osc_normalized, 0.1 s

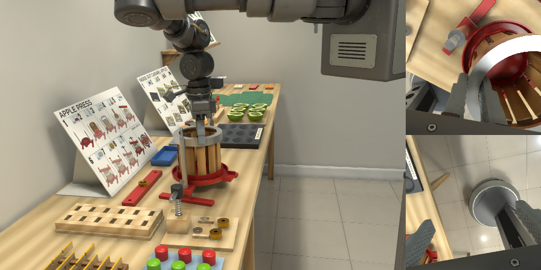R 420 -238 444, 0 0 -100, -70 -71 0, 110. L 386 366 176, 0 0 -100, 88 -47 0, 17. Base. Camera -499 947 511, 80 -53 -29, -56 -82 -5

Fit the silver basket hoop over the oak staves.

[0.000, 0.000, 0.000, 0.000, 0.000, 0.000, -1.00, 0.000, 0.000, -0.022, 0.000, 0.000, 0.000, 1.00, 0.000, 0.000, 0.000]
